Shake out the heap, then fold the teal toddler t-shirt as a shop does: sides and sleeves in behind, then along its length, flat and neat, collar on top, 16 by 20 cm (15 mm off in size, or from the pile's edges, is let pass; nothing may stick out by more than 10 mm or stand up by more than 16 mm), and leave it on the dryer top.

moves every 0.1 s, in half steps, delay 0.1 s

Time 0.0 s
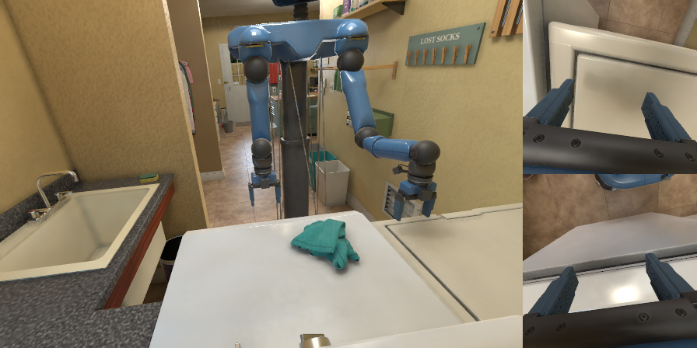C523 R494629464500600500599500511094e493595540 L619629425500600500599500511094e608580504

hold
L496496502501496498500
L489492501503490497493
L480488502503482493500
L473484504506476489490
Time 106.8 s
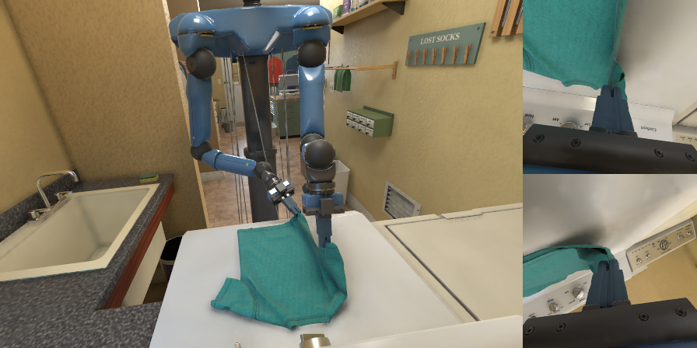C523 R523625433550544425587469539002e424584514 L531609373500592461600502505002e543574472

R491500498513520480500 L481500498502506488500
R493500499513522480500 L481502498502506488500
R493500499515522481500 L481502498499504489500
R493500499515520481500 L481502498499504489500
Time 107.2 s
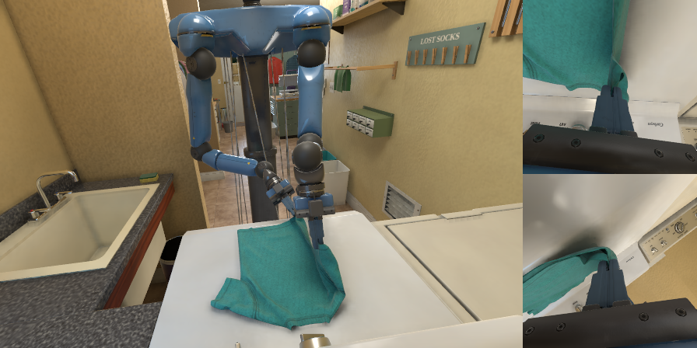C523 R521625433544545422585452521002e425584513 L526610372506592461600493500002e540573471

R493500499512520482500 L483504499500506490500
R493502499512520482500 L483504499500506490500
R493502499513522480500 L483504499499506489500
R493502499513522480500 L483506499500506487500
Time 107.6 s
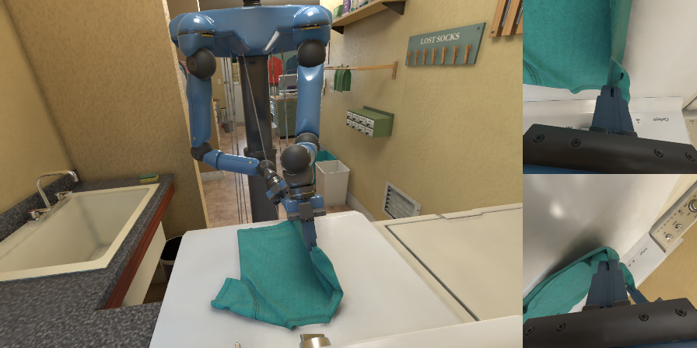C523 R520625433539547420579439503002e425584512 L523611372512591460599485497002e537573471

R494502501512520482500 L484506497502506488500
R494502501514520483500 L483506496500506490500
R493502499515520481500 L483506499500506490500
R493502499513520480500 L483506499499504489500
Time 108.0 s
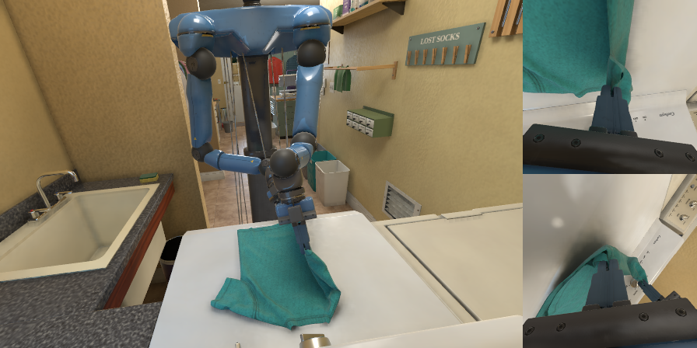C523 R518625432533549420569429484002e426584511 L519612371518590460597477492002e534572470

R493502499513520480500 L483508499499504489500
R494502501513520480500 L483510499502506488500
R494502501512522482500 L481510498502506488500
R493504499514522483500 L483510496502506488500
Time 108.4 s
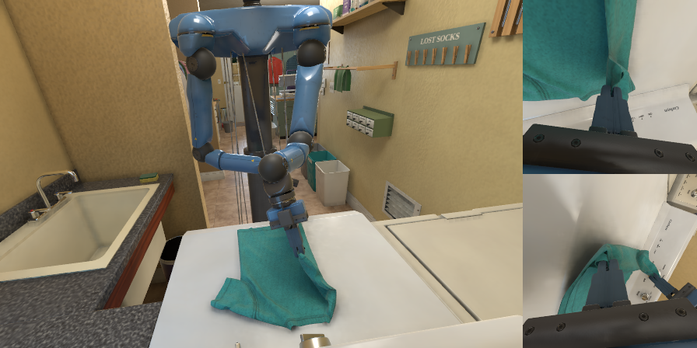C523 R517626432528553420553422468002e427584511 L515614371524588459594469488002e531570469

R493504499514522483500 L484512497501508486500
R494504501514522483500 L486518499503508484500
R494508501513522484500 L483524499504508483500
R493510499513524484500 L483530499507508482500
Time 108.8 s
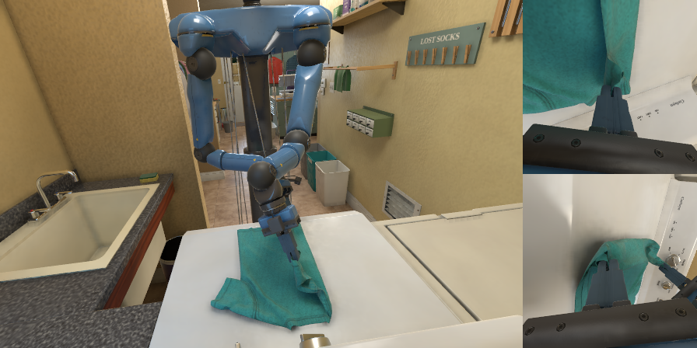C523 R516627432522557421536420452002e429585510 L511618370532586459589459483002e527568467

R493510499511524483500 L484534497507508482500
R494510498511522483500 L483536496504508483500
R494510498513522484500 L484538497503508484500
R496508499510518488500 L487532500503506487500
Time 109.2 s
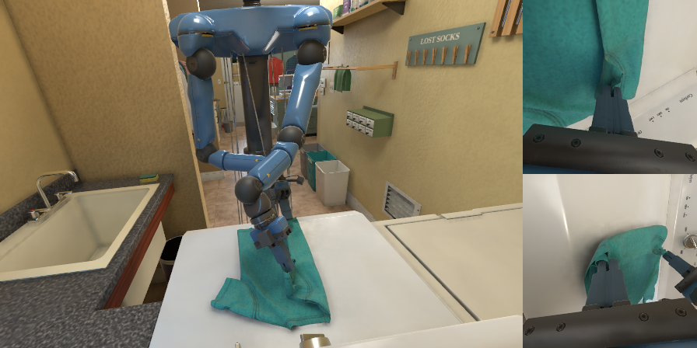C523 R514630432516562423516421440002e431585509 L508626370541582460582448476002e521563463

R496506502508512491500 L493520499502504491500
R499504502504506495500 L497508500501502496500
R500500500 L499502502
hold
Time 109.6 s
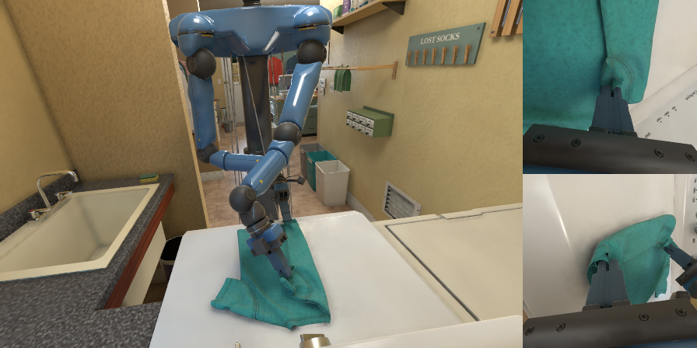C523 R513631432514564425507423436002e433585509 L506630370545580460578443473002e518559460

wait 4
L500498500
L506488499498496506500
L510478500497492513500
L520470501496490517500
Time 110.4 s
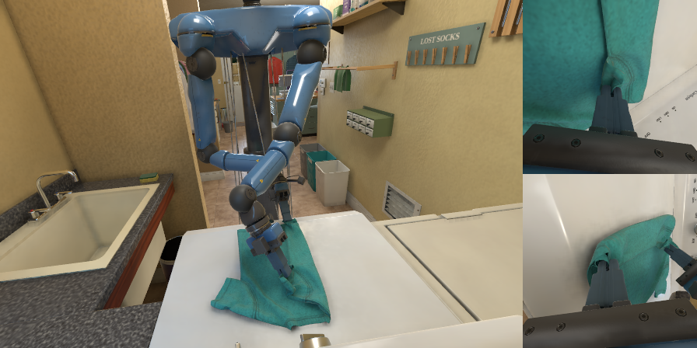C523 R513631432514564425507423436002e433585509 L506629370543581460579445475002e518560461

L526464500494486523500
L527462501493484525500
L528464500493484525500
L530468501496486525500
